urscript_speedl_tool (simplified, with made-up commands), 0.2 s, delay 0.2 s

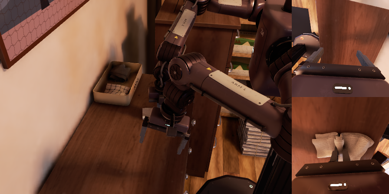R 63 747 887, 0 100 0, 100 0 1, 12. L 43 624 591, -20 98 4, -96 -21 20, 110. Base. Camera 766, 0 60 80, 100 0 0

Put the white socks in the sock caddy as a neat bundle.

right: speedl(in_tool([0.004, -0.001, -0.119, 0.21, -0.01, 0.08]), a=5)
right: rq_move(241)
left: speedl(in_tool([0.001, 0.002, 0.002, 0.00, 0.00, 0.00]), a=5)
left: rq_move(0)
set_base([0.000, 0.000, 0.00])
